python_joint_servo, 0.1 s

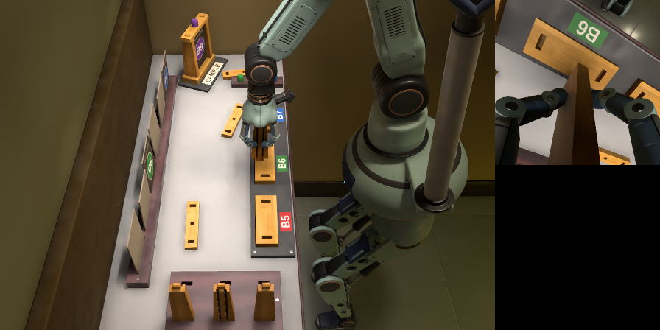R joints -2 5 135 0 31 -87, 309 14 123, 0 0 -100, 0 100 0, 18, tips 0 -20 147, 14 8 146, -13 8 146. Torso joints 269. Base. Camera 336 952 1095, 0 -66 -75, -100 0 -1
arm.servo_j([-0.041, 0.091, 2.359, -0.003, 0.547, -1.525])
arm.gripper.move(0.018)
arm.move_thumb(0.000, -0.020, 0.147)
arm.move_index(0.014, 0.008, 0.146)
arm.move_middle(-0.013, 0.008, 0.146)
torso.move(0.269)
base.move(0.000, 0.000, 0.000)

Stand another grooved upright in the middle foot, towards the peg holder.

arm.servo_j([0.103, 0.078, 2.387, 0.017, 0.534, -1.684])
arm.gripper.move(0.003)
arm.move_thumb(0.000, -0.013, 0.144)
arm.move_index(0.014, 0.004, 0.145)
arm.move_middle(-0.013, 0.003, 0.145)
